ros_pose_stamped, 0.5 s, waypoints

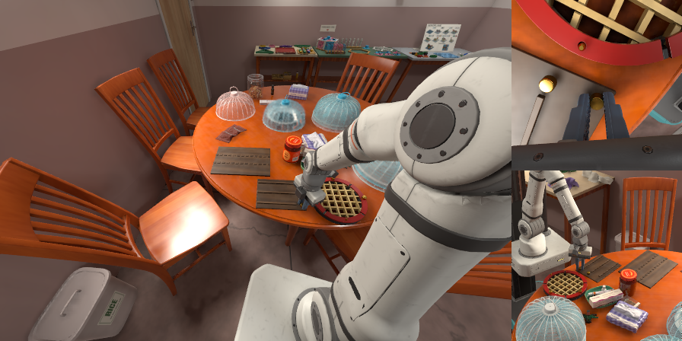R 396 89 22, 0 0 -100, -74 -67 0, 15. Camera 1 171 597, 66 18 -73, 26 -96 0
pose: {position: {x: 0.3957, y: 0.0888, z: 0.0224}, orientation: {x: -0.914, y: 0.405, z: 0.001, w: 0.001}}
gripper: {position: 0.0147}

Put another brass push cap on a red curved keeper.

pose: {position: {x: 0.3853, y: 0.0276, z: 0.0672}, orientation: {x: -0.914, y: 0.405, z: 0.001, w: 0.002}}
gripper: {position: 0.0000}
